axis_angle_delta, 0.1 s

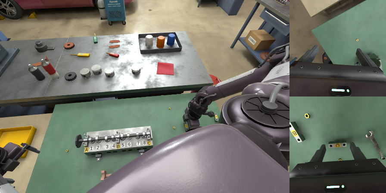R 229 -450 40, 0 0 -100, -83 56 0, 70. L 479 305 182, 0 0 -100, 50 -87 0, 110. Base. Head -36 54. Camera 113 -45 792, 47 -34 -81, -59 -81 0

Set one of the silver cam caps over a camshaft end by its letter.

right position: 0.0 0.0 -1.4; rotation: -0.14 -0.64 -0.76 0.1
left position: 0.0 0.0 0.0
base: 0.0 0.0 0.0
